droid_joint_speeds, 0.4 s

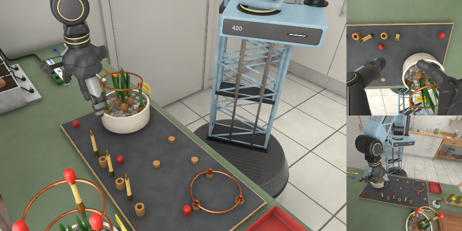R joints 13 43 -28 96 23 48 77, 641 -387 203, -3 -2 -100, -62 -79 3, 63, tips 0 -50 176, 30 124 157, 0 36 178, -30 123 159. Torso joints 563. Camera 1207 55 684, -74 -26 -62, -32 95 -1

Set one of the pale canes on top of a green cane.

[-0.06, 0.23, -0.05, -0.17, 0.13, 0.00, 0.39, 0.76, 0.000, 0.032, 0.000, 0.000, 0.000, 0.000, 0.000, -0.014, 0.000, 0.000, 0.000, 0.000, 0.000]
